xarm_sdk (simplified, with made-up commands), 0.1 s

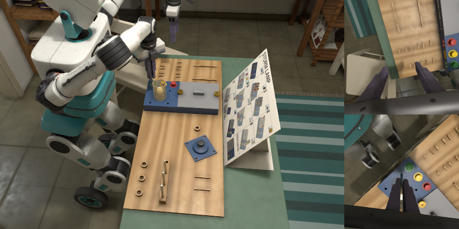R 312 80 140, 0 0 -100, 71 70 0, 6. L 371 329 188, 0 0 -100, 0 -100 0, 71. Base. Camera 604 -866 1049, -13 63 -77, 98 19 -2
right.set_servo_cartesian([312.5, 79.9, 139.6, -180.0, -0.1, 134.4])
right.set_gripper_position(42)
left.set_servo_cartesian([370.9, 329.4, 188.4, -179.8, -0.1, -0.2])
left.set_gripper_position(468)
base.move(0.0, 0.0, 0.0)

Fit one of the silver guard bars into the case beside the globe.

right.set_servo_cartesian([312.5, 79.9, 139.9, -180.0, -0.1, 134.4])
right.set_gripper_position(162)
left.set_servo_cartesian([370.9, 329.4, 188.4, -179.8, -0.2, -0.2])
